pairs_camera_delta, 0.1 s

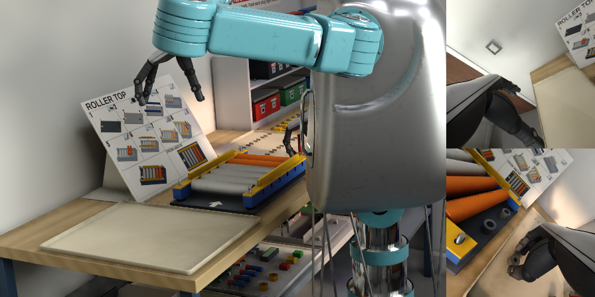R 226 14 2169, 7 96 26, -87 -7 49, 34, tips 15 23 124, 21 71 126, 4 72 125. L -106 -105 1522, 8 96 26, 99 -3 -17, 96, tips 15 12 123, 21 -106 124, 4 -106 125. Base. Camera 623, -8 -96 -26

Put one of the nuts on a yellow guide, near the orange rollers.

R: position x=+1 y=+9 z=+2 rotation rx=+0.1 ry=+0.0 rz=+0.0 grip=+1 thumb thumb_x=+0 thumb_y=+0 thumb_z=+0 index index_x=+0 index_y=+0 index_z=+0 middle middle_x=+0 middle_y=+0 middle_z=+0 | L: position x=+0 y=+0 z=+0 | base forward=+0 left=+0 turn_left=+0.0
